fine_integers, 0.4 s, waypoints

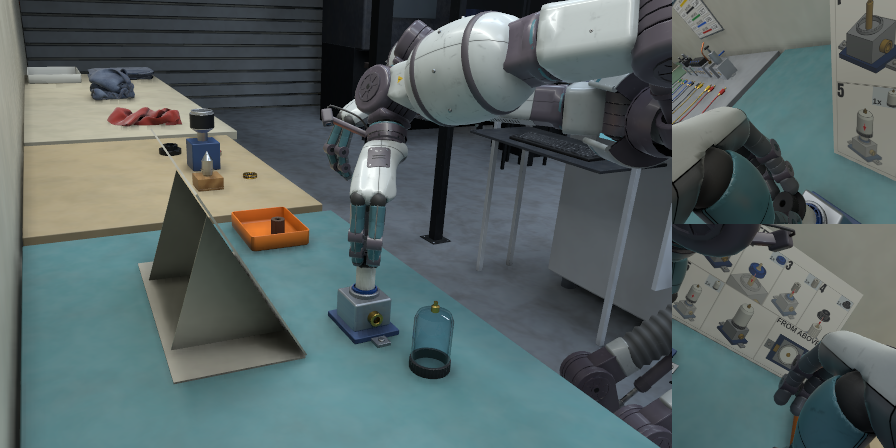R 734 -78 995, 1 0 -100, 99 17 1, 47, tips 22 25 153, 34 92 155, 9 91 155. L 775 185 933, 0 1 -100, -23 -97 -1, 19, tips 22 -37 152, 34 -74 155, 8 -80 154. Camera 966 1044 1293, -15 -93 -34, -99 15 4
73351,-7774,99464,20188,23982,50,4664,2153,2453,15344,3372,9173,15465,869,9140,15465,77526,18519,93269,-31152,3565,42,1949,2178,-3713,15250,3350,-7390,15488,847,-8015,15439

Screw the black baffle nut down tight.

73283,-7775,99463,20189,23976,43,4734,2165,2436,15346,3371,9168,15468,866,9134,15469,77295,18339,93269,-26628,16682,-76,553,2272,-5312,14753,3230,-6497,15209,813,-7162,15053
